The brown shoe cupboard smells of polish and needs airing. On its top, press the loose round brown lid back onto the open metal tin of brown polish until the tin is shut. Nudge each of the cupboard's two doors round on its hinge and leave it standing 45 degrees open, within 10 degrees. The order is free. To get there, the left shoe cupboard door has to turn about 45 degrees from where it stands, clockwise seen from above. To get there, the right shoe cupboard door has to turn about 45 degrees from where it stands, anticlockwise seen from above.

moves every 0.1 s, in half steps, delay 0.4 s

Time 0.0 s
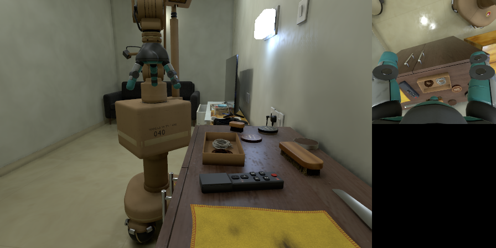C514 R474507418500600500580500561133t500420620i570540620m430540620e459416517

hold
R510502499500502500500t500504500i497498500m503498500
R527508498500506500500t500507500i494496500m506496500
R554514496499510498500t500510500i491495500m509495500
R579520494499514498500t500511499i491495499m509495499
R593526493499518498500t500511499i491495499m509495499
R600528492497518497500t500510499i491495499m508495499
R603528492497520497500t500507501i491495501m509495501
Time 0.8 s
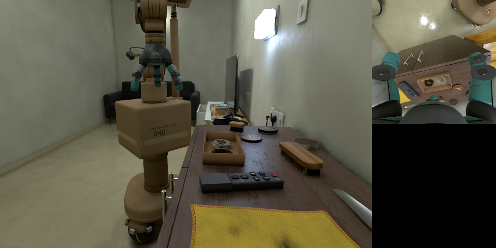C514 R478508417500600500581500558130t500425620i565538620m435538620e460416516

R603528492497520497500t500501500i499500500m501500500
R602528491497518497500t500502500i499499500m501499500
R602526491497518497500t500501500
R603526492497520497500
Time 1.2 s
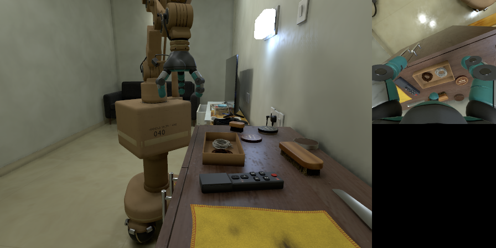C514 R499514416501600498588500547105t500437619i555532619m445532619e466419512

R603528492497520497500
R601528494497520497500
R601528494497518497500
R603528492497518497500
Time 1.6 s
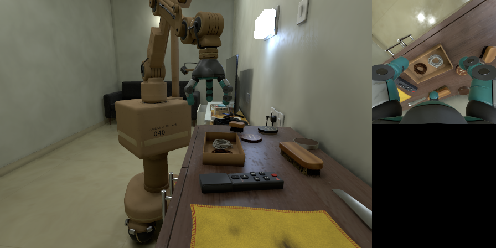C514 R521520414502600496594499534101t500439619i552530620m447530620e476425506

R603528492497520497500
R602528491497520497500
R602528491497518497500
R600528492497518497500
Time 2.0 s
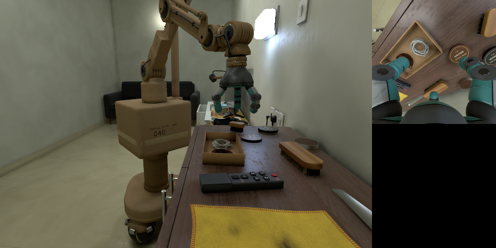C514 R543526413503600494598498519100t500440620i552530620m447530620e487433501

R601528494497520497500
R600526492497520497500
R594526492497518497500
R577520496497514497500
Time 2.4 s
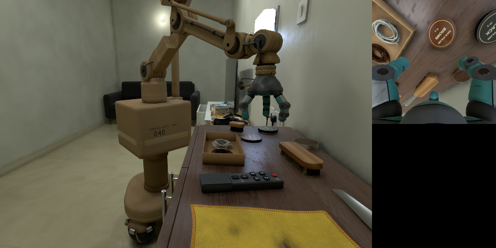C514 R566533411503600493600497505100t500440620i552530620m447530620e499446496

R554510499497510497500
R527504498
R510504497
R503504497
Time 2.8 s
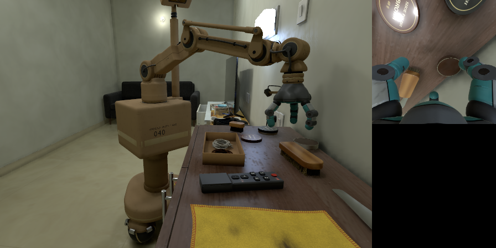C514 R587539410503600491599496490100t500440620i552530620m447530620e510465493

hold
hold
hold
R500500500
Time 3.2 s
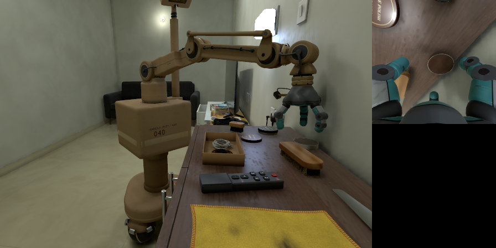C514 R592540409504599490599495487100t500440620i552530620m447530620e515476492

R500512500
R502524499503500500500
R502534499
R502538499503500500500
R500532500
R500528500
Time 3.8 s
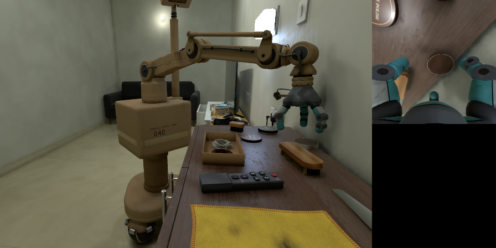C514 R593541409504599490599495487100t500440620i552530620m447530620e515477492

R498522501
R500518500
R500512500
hold
